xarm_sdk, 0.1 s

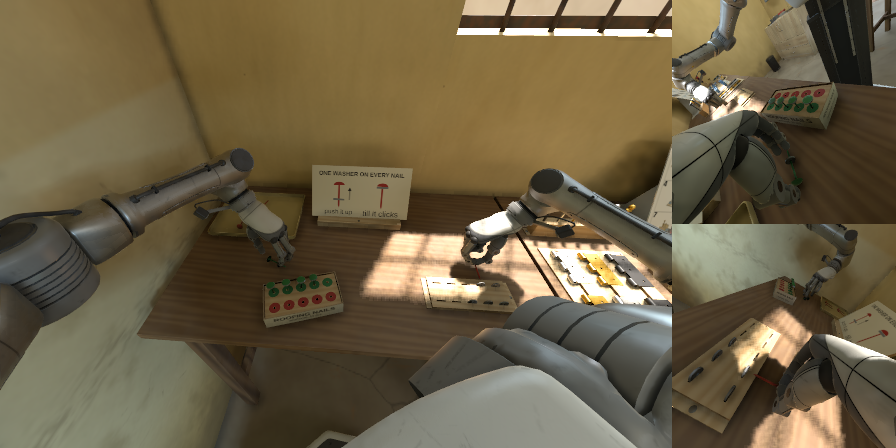R 259 -590 853, -11 9 -99, 63 78 0, 0, tips 19 45 122, 20 57 123, 7 48 69, -11 46 62. L 576 -155 867, 0 0 -100, 87 50 0, 55, tips 13 -15 135, 26 -86 135, 7 -87 135, -11 -43 71. Base. Head -34 43. Camera 122 -51 1386, 60 -41 -68, -57 -82 0
right.set_servo_cartesian([258.9, -590.2, 852.9, 179.8, -8.3, 141.3])
right.set_gripper_position(0)
right.move_thumb(18.8, 45.2, 122.3)
right.move_index(19.5, 56.8, 123.2)
right.move_middle(7.3, 48.1, 69.5)
right.move_ring(-10.7, 46.3, 61.8)
left.set_servo_cartesian([576.0, -155.0, 867.3, 179.8, 0.1, 120.0])
left.set_gripper_position(450)
left.move_thumb(12.8, -15.4, 134.5)
left.move_index(25.7, -86.2, 135.3)
left.move_middle(6.7, -86.8, 135.5)
left.move_ring(-10.6, -43.2, 71.3)
base.move(0.0, 0.0, 0.0)
head.move(-34.5, 43.0)

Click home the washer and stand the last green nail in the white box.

right.set_servo_cartesian([256.7, -587.9, 849.1, 179.8, -8.3, 141.3])
right.move_thumb(17.8, 49.2, 120.3)
right.move_index(20.4, 53.7, 121.6)
right.move_middle(7.3, 48.1, 69.4)
right.move_ring(-10.7, 46.4, 61.8)
left.set_servo_cartesian([576.5, -155.6, 854.7, 179.9, 0.0, 119.0])
left.set_gripper_position(451)
left.move_thumb(12.5, -15.2, 134.5)
left.move_index(25.7, -86.4, 135.4)
left.move_ring(-10.6, -43.2, 71.4)
